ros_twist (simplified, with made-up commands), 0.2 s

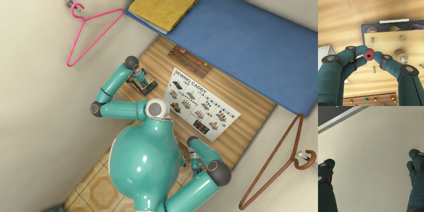R 266 -113 109, 17 -99 -1, 35 7 -93, 126, tips 0 -75 146, 12 74 147, -12 74 147. L -113 466 131, 2 0 -100, -65 76 -1, 9, tips 0 12 145, 12 -14 146, -12 -14 146. Base. Camera 162 35 1073, -15 28 -95, 99 10 -13

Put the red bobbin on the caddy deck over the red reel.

right_twist: {linear: {x: 0.000, y: 0.000, z: 0.000}, angular: {x: 0.00, y: 0.00, z: 0.00}}
right_gripper: {position: 0.126}
right_thumb: {thumb_x: 0.000, thumb_y: 0.000, thumb_z: 0.000}
right_index: {index_x: 0.000, index_y: 0.000, index_z: 0.000}
right_middle: {middle_x: 0.000, middle_y: 0.000, middle_z: 0.000}
left_twist: {linear: {x: -0.053, y: -0.031, z: -0.016}, angular: {x: 0.00, y: 0.00, z: 0.00}}
left_gripper: {position: 0.000}
left_thumb: {thumb_x: 0.000, thumb_y: 0.000, thumb_z: 0.000}
left_index: {index_x: 0.000, index_y: 0.000, index_z: 0.000}
left_middle: {middle_x: 0.000, middle_y: 0.000, middle_z: 0.000}
cmd_vel: {linear: {x: 0.000, y: 0.000}, angular: {z: 0.00}}
